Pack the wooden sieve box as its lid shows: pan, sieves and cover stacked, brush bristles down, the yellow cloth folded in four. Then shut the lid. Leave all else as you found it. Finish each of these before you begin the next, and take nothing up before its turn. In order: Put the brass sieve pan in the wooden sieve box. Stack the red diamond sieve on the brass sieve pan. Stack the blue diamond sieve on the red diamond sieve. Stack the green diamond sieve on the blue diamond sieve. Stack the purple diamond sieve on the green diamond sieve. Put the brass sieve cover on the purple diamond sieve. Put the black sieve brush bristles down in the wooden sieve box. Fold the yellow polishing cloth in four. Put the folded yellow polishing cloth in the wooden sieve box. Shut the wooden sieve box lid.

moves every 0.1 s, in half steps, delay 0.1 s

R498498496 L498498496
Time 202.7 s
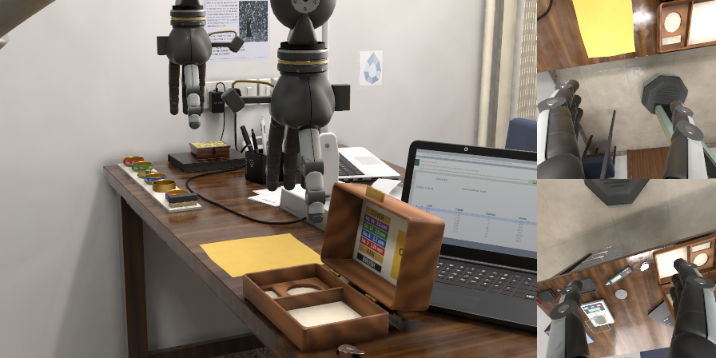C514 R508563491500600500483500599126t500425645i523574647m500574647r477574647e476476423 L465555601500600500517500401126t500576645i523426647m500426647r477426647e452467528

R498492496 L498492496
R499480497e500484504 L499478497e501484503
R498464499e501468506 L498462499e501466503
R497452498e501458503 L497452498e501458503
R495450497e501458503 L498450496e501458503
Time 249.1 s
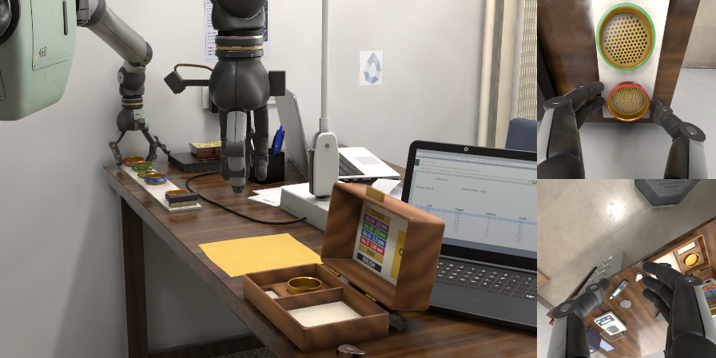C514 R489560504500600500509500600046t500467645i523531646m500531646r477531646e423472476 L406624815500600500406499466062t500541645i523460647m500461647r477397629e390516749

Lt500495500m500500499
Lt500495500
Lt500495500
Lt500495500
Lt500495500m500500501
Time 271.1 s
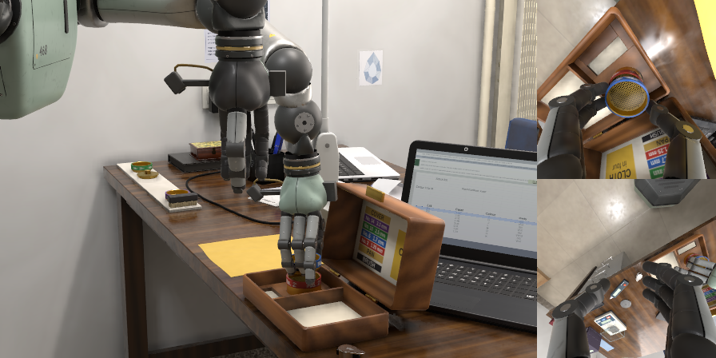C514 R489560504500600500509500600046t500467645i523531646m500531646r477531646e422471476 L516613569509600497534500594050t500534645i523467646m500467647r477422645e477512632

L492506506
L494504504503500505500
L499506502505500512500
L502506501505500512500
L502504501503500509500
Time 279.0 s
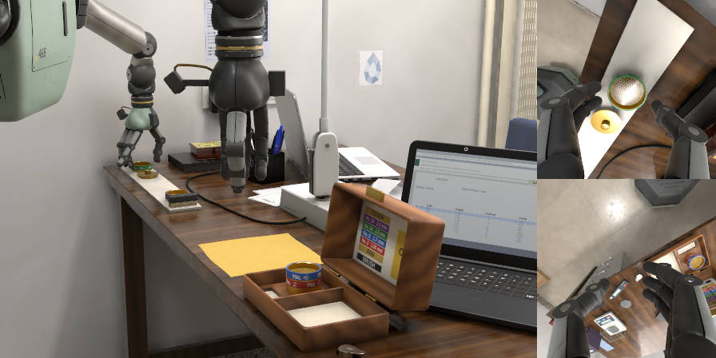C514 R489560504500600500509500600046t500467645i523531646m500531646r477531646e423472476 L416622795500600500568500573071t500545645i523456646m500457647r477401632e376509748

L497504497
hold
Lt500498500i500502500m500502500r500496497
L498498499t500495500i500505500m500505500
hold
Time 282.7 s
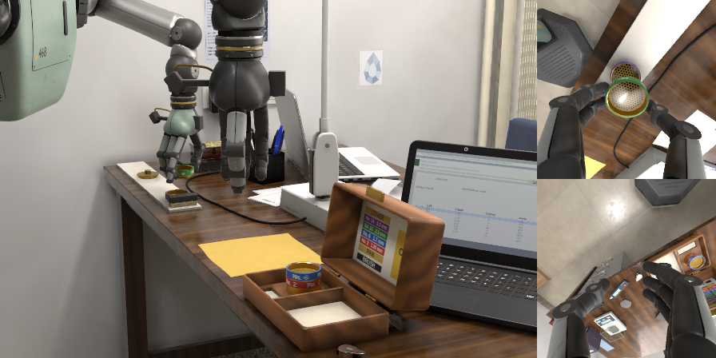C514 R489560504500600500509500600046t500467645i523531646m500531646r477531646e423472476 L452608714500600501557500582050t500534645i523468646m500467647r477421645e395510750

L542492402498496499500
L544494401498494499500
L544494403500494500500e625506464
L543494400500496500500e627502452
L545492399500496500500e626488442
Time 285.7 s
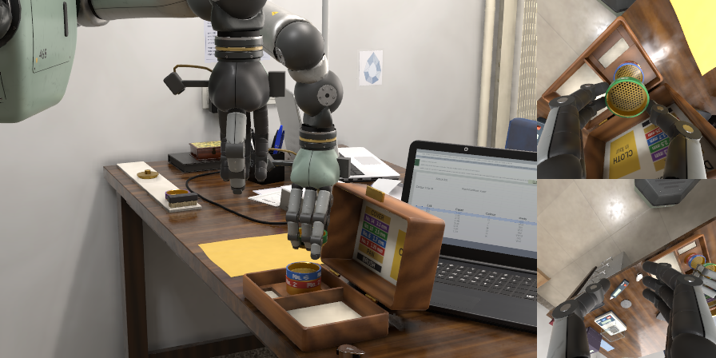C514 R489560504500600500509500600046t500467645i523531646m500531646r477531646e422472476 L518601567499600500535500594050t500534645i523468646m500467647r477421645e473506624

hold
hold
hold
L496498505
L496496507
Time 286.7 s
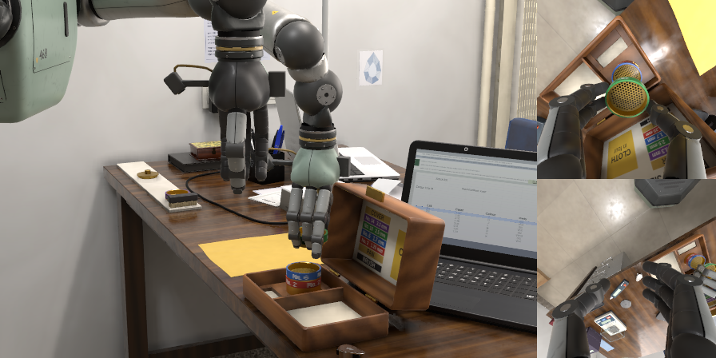C514 R489560504500600500509500600046t500467645i523531646m500531646r477531646e422472476 L518600568500600500534500594050t500534645i523468646m500467647r477421645e474505624

L483534507494500487500
L488530505495500490500
L491528503
L495522503
L495510503
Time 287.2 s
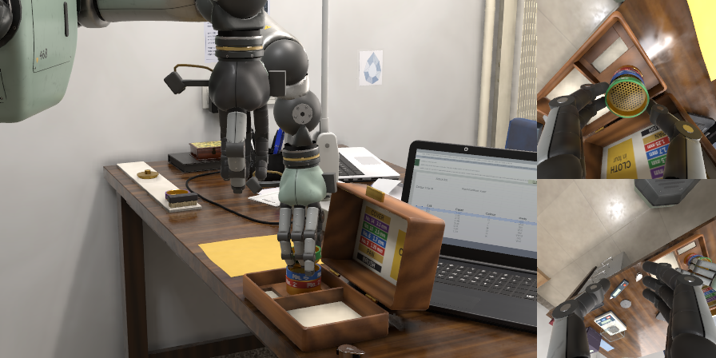C514 R489560504500600500509500600046t500467645i523531646m500531646r477531646e422472476 L515609569509600497534500594050t500534645i523468646m500467647r477421645e477509632

L492504504
L494504504502500507500
L499506502505500512500
L502506501505500512500
L503504499503500509500
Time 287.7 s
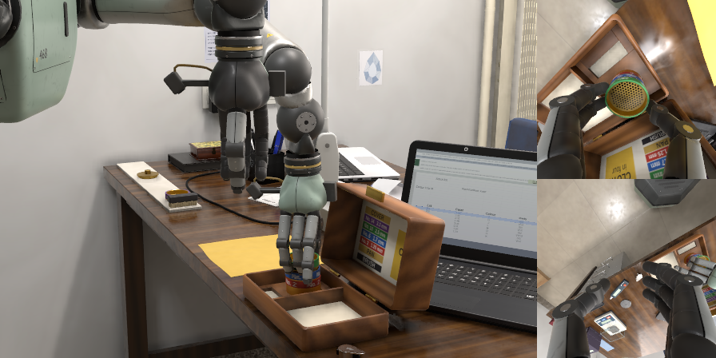C514 R489560504500600500509500600046t500467645i523531646m500531646r477531646e422472476 L515612569505600499534500594050t500534645i523468646m500467647r477421645e476511629

hold
L497500503
hold
hold
Lt500494499i500506499m500506499r500501500
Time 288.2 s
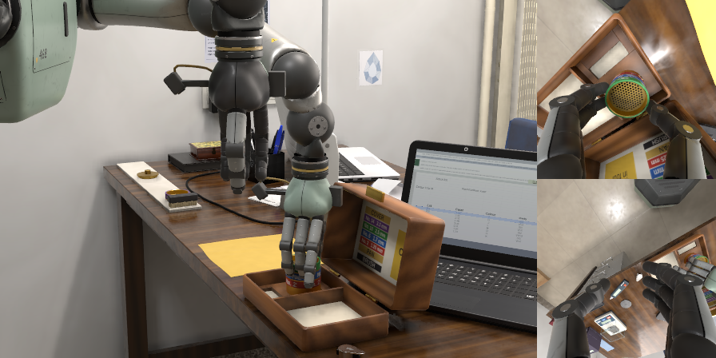C514 R489560504500600500509500600046t500467645i523531646m500531646r477531646e422472476 L515613569500600500534500594050t500534645i523468646m500467647r477421645e474513625

Lt500498500i500502500m500502500
Lt500501500i500499500m500499500r500499500
Lr500499500
Lt500501500i500499500m500499500
Li500499500m500499500
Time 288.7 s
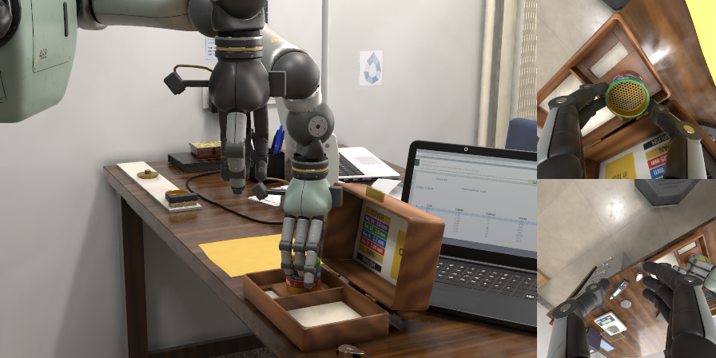C514 R489560504500600500509500600046t500467645i523531646m500531646r477531646e422472476 L515613569500600500534500594053t500536645i523466647m500466647r477421645e474513625

Lt500503500i500497500m500497500
Li500497500m500497500
Lm500498500
Lt500501500r500491495
L499494504r500486492
L499474504r500486492
L495454509t500502500i500498500m500498500r500487491
L482454536500504500500t500505500i500495500m500495500r500491493
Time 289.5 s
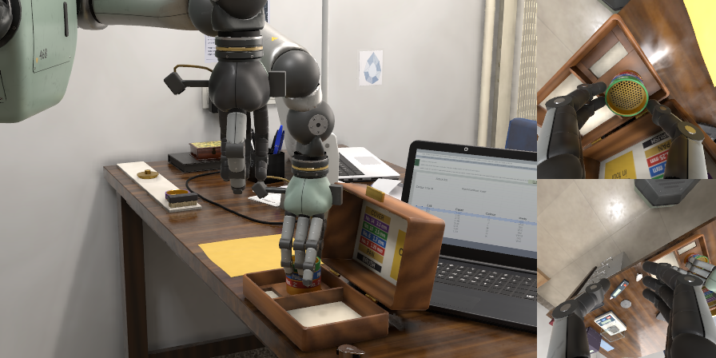C514 R489560504500600500509500600046t500467645i523531646m500531646r477531646e422472476 L515611569500600500534500594058t500539645i523463646m500463647r477409639e474512626

L467468569499510502500t500507500i500493500m500493500r500495496e531460588
L459486590499512502500
L454498599500512500500r500496497
L452504596500512500500r500496496
L453504594499512502500r500496496
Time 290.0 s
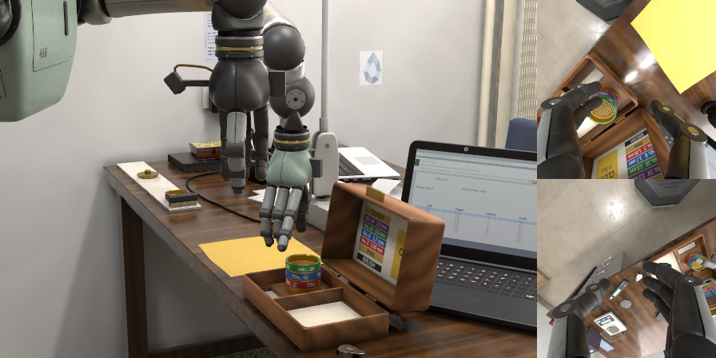C514 R489560504500600500509500600046t500467645i523531646m500531646r477531646e422472476 L507605587501600500541499591070t500545645i523457647m500457647r477401633e481503650

L452504596499512502500
L454506599500512500500r500498498e494490591
L454506599500512500500
L454506599499512502500
L454504597501512503500
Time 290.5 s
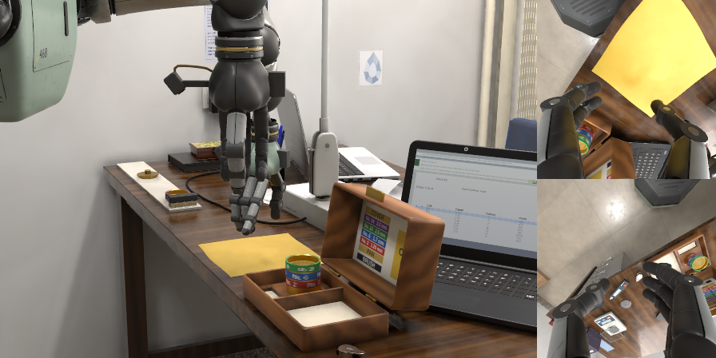C514 R489560504500600500509500600046t500467645i523531646m500531646r477531646e422472476 L494607615501600499552500585071t500545645i523457646m500456647r477402634e480500682

L454504599502512501500r500497498
L454506597500512500500e467494582
L454506599500512500500r500496496
L454506597500512500500r500496496
L452506598501512503500r500497497
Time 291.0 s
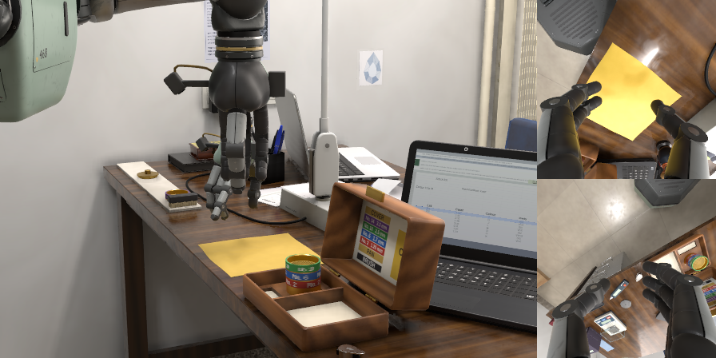C514 R489560504500600500509500600046t500467645i523531646m500531646r477531646e422472476 L483608639501600500561500579071t500545645i523457646m500456647r477401632e473499702

L452506596501512503500
L455506595500512500500e427524590
L454506597500514500500e413526594
L454506597500514500500
L452506596502512501500
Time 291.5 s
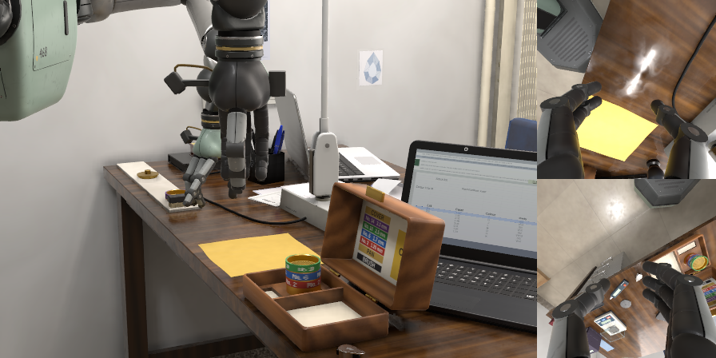C514 R489560504500600500509500600046t500467645i523531646m500531646r477531646e422472476 L471610665500600499570500572071t500545645i523456646m500456647r477398629e453503727

Re505500504 L452506596502512501500e384530572
L454506597500512500500
L454506599500512500500
L455504595503512499500
L453504594503512499500
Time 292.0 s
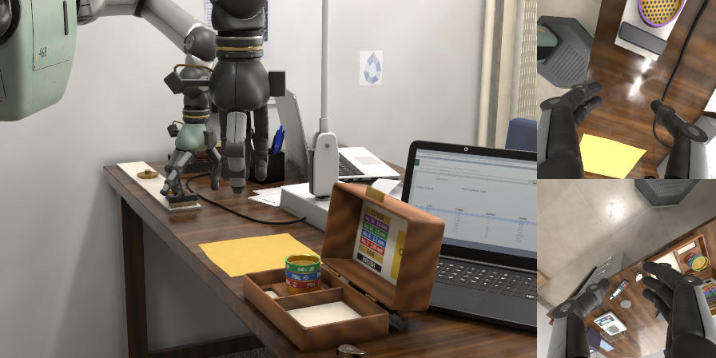C514 R489560504500600500509500600046t500467645i523531646m500531646r477531646e422472476 L459612691500600499578501563071t500545645i523456646m500456647r477398629e420510746

L453506594502512501500
L456506591500512500500e396502504
L467504571500510500500e425496499
L473502550502506501500
L489500522
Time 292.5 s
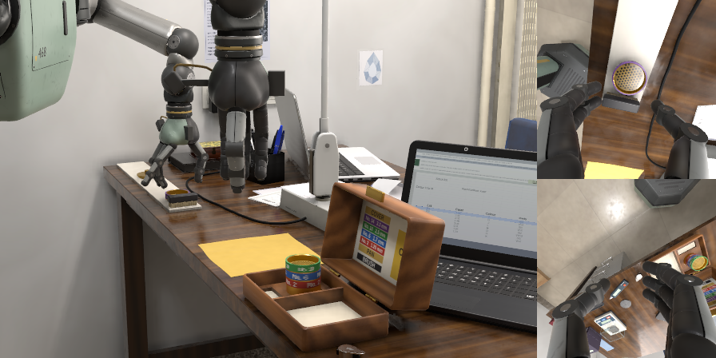C514 R489560504500600500509500600046t500467645i523531646m500531646r477531646e423472476 L448614715500600499584500554071t500545645i523456646m500456647r477398629e390514749

L496498507
L500498500
hold
hold
hold
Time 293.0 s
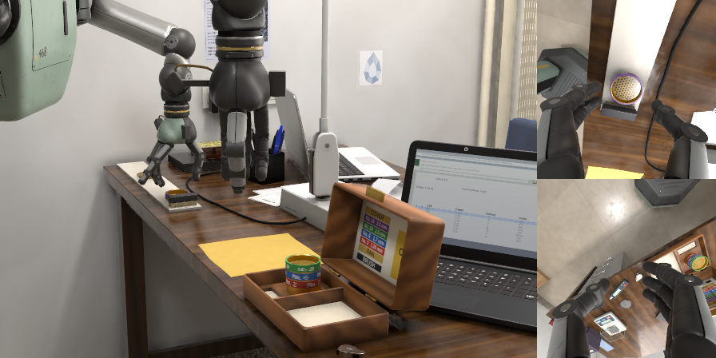C514 R489560504500600500509500600046t500467645i523531646m500531646r477531646e423472476 L447614718500600500584500554071t500545645i523456646m500456647r477398629e387514749

L499498497
L499498496
hold
hold
hold
L499522497
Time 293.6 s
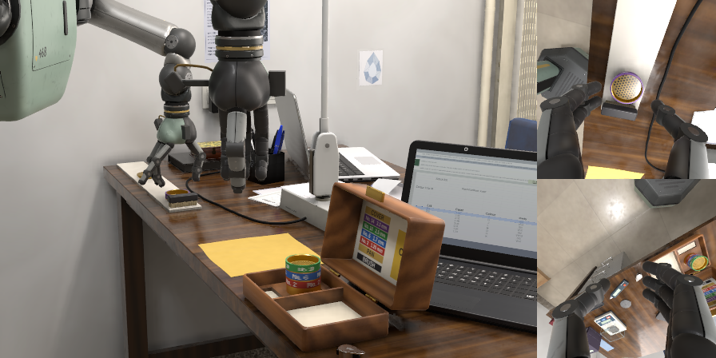C514 R489560504500600500509500600046t500467645i523531646m500531646r477531646e423472476 L447614718500600500584500554071t500545645i523456646m500456647r477398629e387514749

L499542496
L499546497
L498538499
L498520499
hold
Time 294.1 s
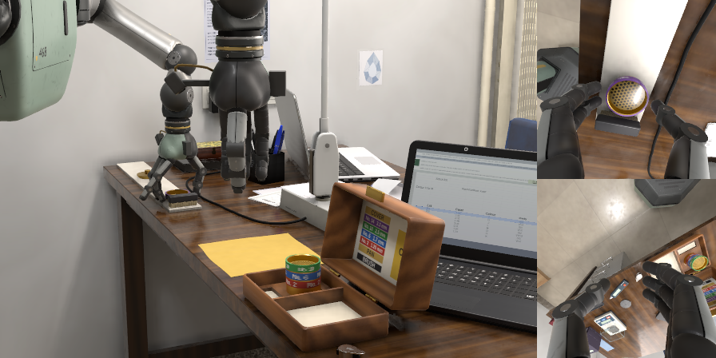C514 R489560504500600500509500600046t500467645i523531646m500531646r477531646e423472476 L447624717500600500584500554071t500545645i523456646m500456647r477398629e393513750

hold
Lt500498500i500502500m500502500
Lt500495500i500505500m500505500
hold
Lt500495500i500505500m500505500
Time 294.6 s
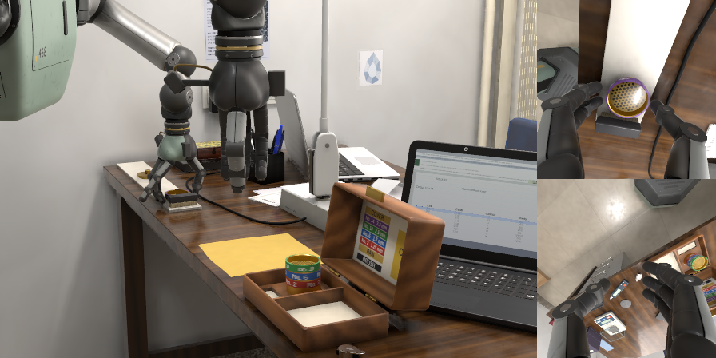C514 R489560504500600500509500600046t500467645i523531646m500531646r477531646e423472476 L447624717500600500584500554065t500543645i523460646m500460647r477398629e392513750

Lt500495500i500505500m500505500
Lt500495500i500505500m500505500
Lt500495500i500505500m500505500
Lt500495500i500505500m500505500
Lt500495500i500505500m500505500
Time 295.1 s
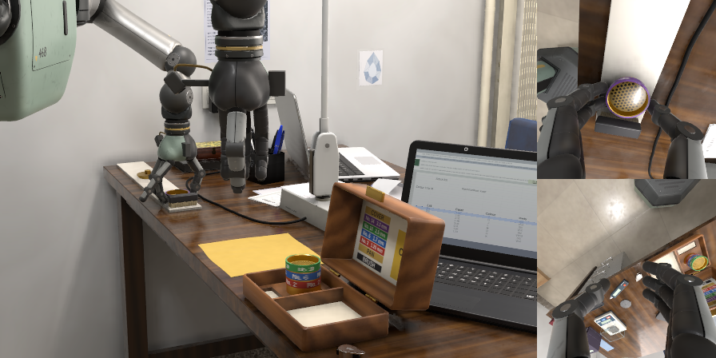C514 R489560504500600500509500600046t500467645i523531646m500531646r477531646e423472476 L447624717500600500584500554054t500537645i523466647m500465647r477398629e392513750

Lt500499500i500505500m500505500
Lt500498500i500501500m500502500
Lt500494499i500503499m500504499r500503503
Lt500490498i500505499m500506498r500506505
Li500506499
L498494499t500490498i500507499m500507499r500506505
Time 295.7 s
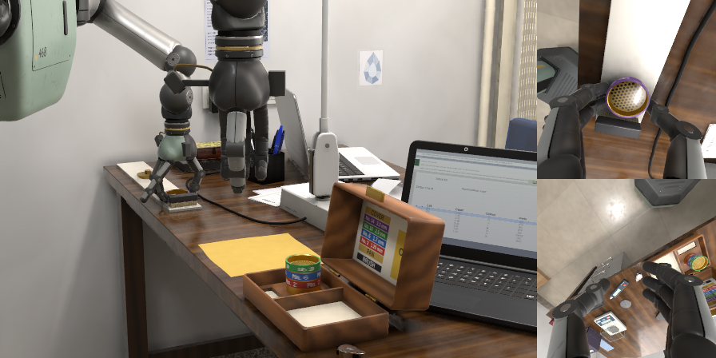C514 R489560504500600500509500600046t500467645i523531646m500531646r477531646e423472476 L447624717500600500584500554050t500535645i523468646m500467647r477401632e392513750

L498472499r500506505
L501448498r500507505
L504430489r500507505
L511428472500498500500r500507504
L527448441500492500500r500507504
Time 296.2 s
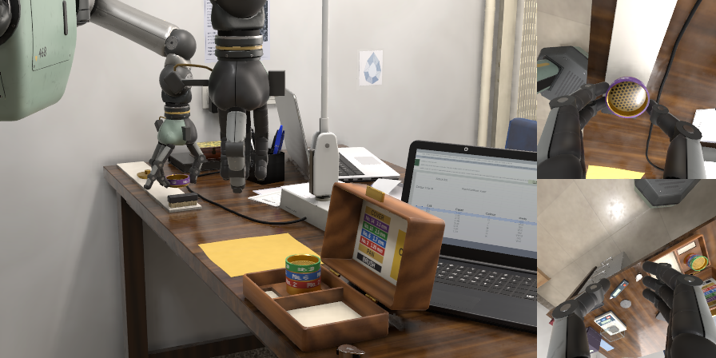C514 R489560504500600500509500600046t500467645i523531646m500531646r477531646e423472476 L448612716500600500584500554050t500535645i523468646m500467647r477410639e389513749

L541474412500488500500
L547490400500488500500r500506503
L546492401499488502500
L544490401500488500500r500505502
L544490401500486500500r500504502e635490457
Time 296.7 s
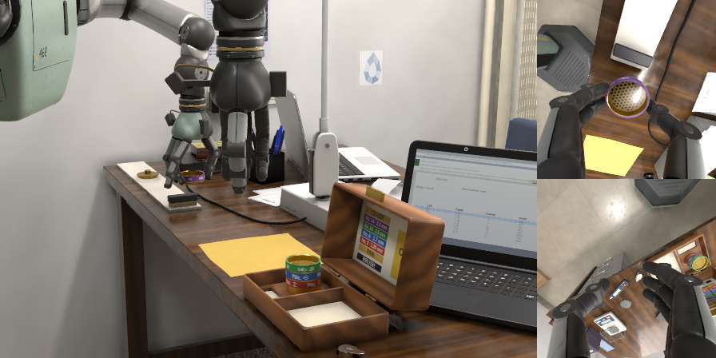C514 R489560504500600500509500600046t500467645i523531646m500531646r477531646e423472476 L459607692500600500578500562050t500535645i523468646m500467647r477418643e414512748

L545490399500486500500e633488444
L547490400500488500500e626484435
Re504502501 L547492400498488499500e617474422
L547492400498486499500e608468413
L547490400500486500500e597478407
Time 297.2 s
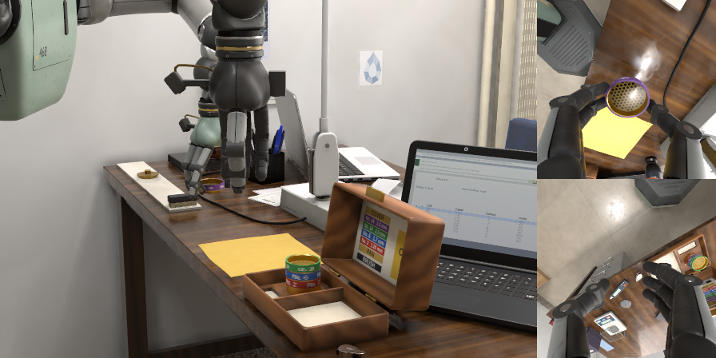C514 R489560504500600500509500600046t500467645i523531646m500531646r477531646e423472476 L472605665500600500570500571050t500535645i523468646m500467647r477422645e449508732

L544490401500488500500e583486411
L544490401498488499500e573476404
L544492401498488499500e564474399
L546492401499488497500e554490398
L547488400499488497500e546496403
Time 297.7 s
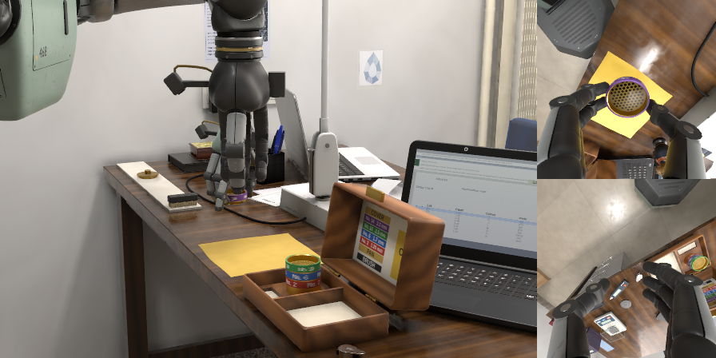C514 R489560504500600500509500600046t500467645i523531646m500531646r477531646e422472476 L486602634500600500560500580050t500535645i523468646m500467647r477422645e474501700

L544490403500486500500e539498399
L546492403500486500500e531486397
L546492401498488499500e523482396
L546490401499488497500
L546490403501488498500
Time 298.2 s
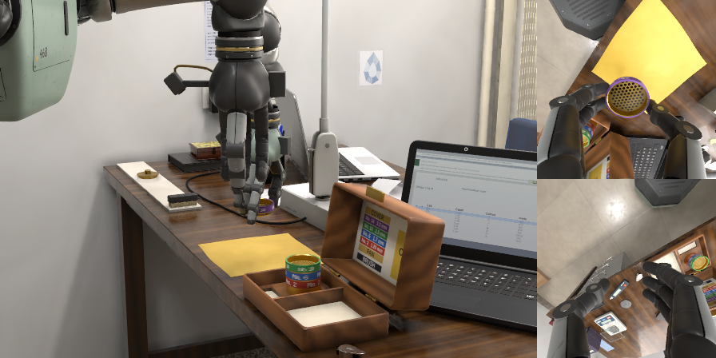C514 R489560504500600500509500600046t500467645i523531646m500531646r477531646e422472476 L498600610500600500551500586050t500535645i523468646m500467647r477422645e481498677

L545490405498488499500
L546490401498486499500
L545492405500486500500
L543492405501488498500
L542492408499490497500
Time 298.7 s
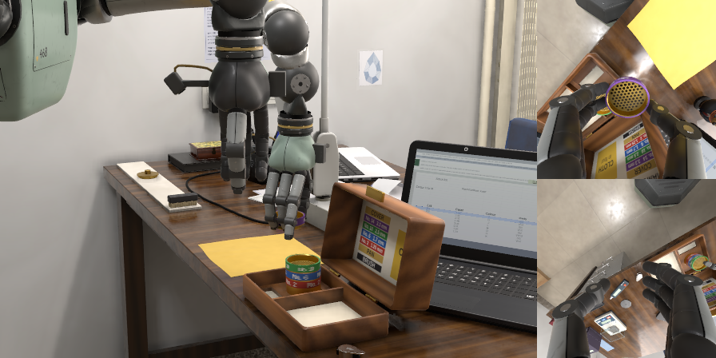C514 R489560504500600500509500600046t500467645i523531646m500531646r477531646e422472476 L511598583499600501540500592050t500535645i523468646m500467647r477422645e481501648

L534492427499490497500
L525492449499492497500
L514494477
hold
hold
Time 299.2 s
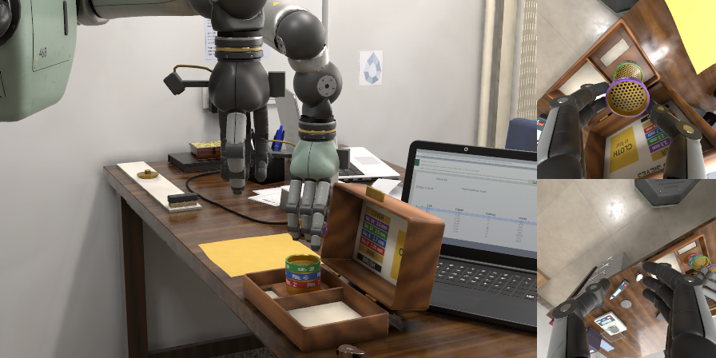C514 R489560504500600500509500600046t500467645i523531646m500531646r477531646e422472476 L518597567500600500534500594050t500535645i523468646m500467647r477422645e474505624

hold
hold
hold
L495498503
L494498504
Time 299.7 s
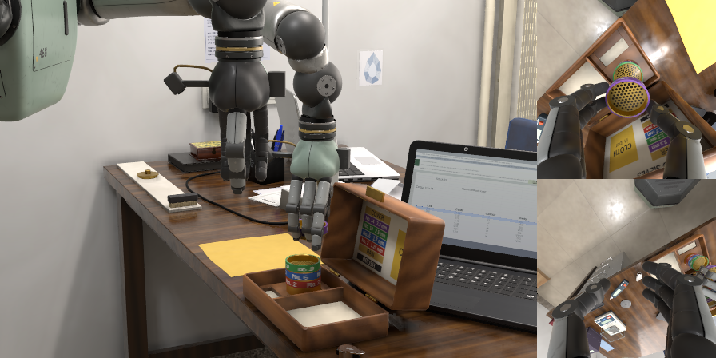C514 R489560504500600500509500600046t500467645i523531646m500531646r477531646e422472476 L518597567500600500534500594050t500535645i523468646m500467647r477422645e474505625

hold
hold
hold
L492514506498500493500
L485530508495500488500
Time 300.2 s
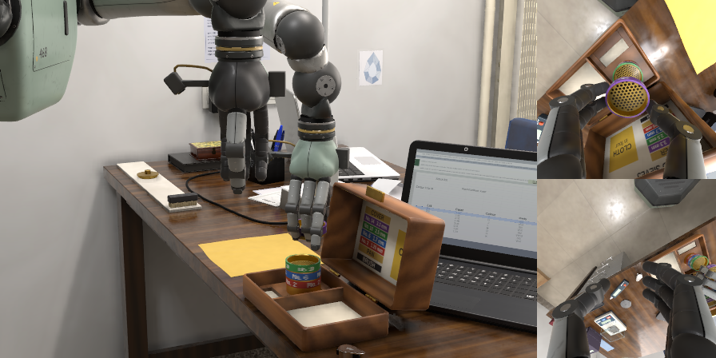C514 R489560504500600500509500600046t500467645i523531646m500531646r477531646e422472476 L517598568502600500534500594050t500535645i523468646m500467647r477422645e475505627

L484536510495500488500e516510535
L489532507495500490500
L492526504
L495520503
L494512504
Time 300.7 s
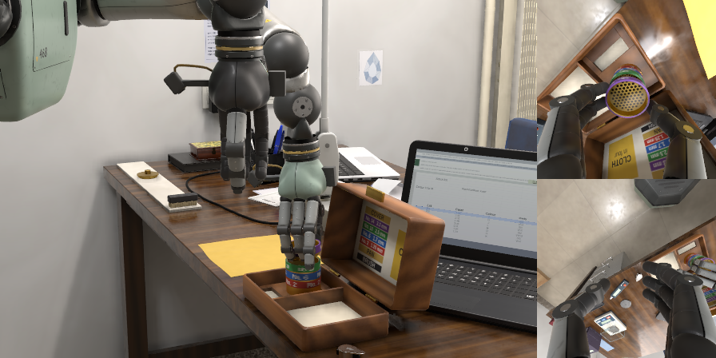C514 R489560504500600500509500600046t500467645i523531646m500531646r477531646e422472476 L515606569509600497534500594050t500535645i523468646m500467647r477422645e477507633

L492506504
L495504503503500505500
L499504502505500512500
L502506501505500512500
L502506501503500509500
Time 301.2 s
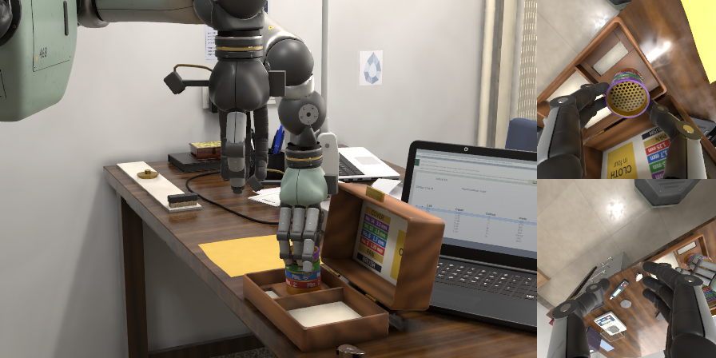C514 R489560504500600500509500600046t500467645i523531646m500531646r477531646e422472476 L515609569504600499534500594050t500535645i523468646m500467647r477422645e476509630

hold
hold
hold
hold
hold
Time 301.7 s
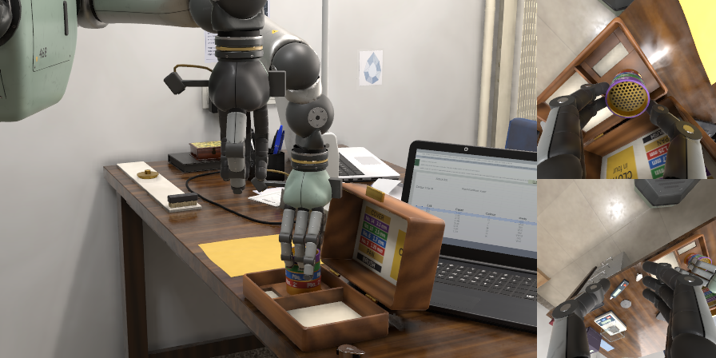C514 R489560504500600500509500600046t500467645i523531646m500531646r477531646e422472476 L515609569500600500534500594050t500535645i523468646m500467647r477422645e475511626

L499500504
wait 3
Lt500496499i500504499m500504499
Lt500501500i500501500m500501500
Li500499500m500499500
Lm500499500
Lt500501500i500499500m500499500
Li500498500m500498500
Lt500503500i500497500m500497500
Li500497500
Lt500502500r500496498
Lt500501500r500486492
